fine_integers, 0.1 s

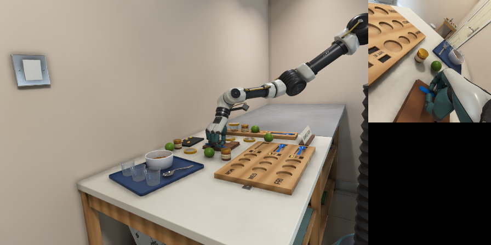R 489 -581 10, 0 0 -100, 99 16 0, 0, tips 18 35 106, 19 56 108, 6 44 74, -10 40 66, -21 39 59. Base. Camera 1246 34 316, -66 -73 -18, -73 68 -7
48902,-58094,989,20392,23884,38,0,1758,3512,10609,1886,5592,10761,607,4355,7374,-972,4009,6563,-2148,3929,5944,0,0,0

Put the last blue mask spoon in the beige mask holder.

48897,-58102,898,20390,23889,29,48,1758,3712,10509,1886,5392,10661,606,4353,7109,-972,4009,6276,-2144,3929,5657,-9,1,1
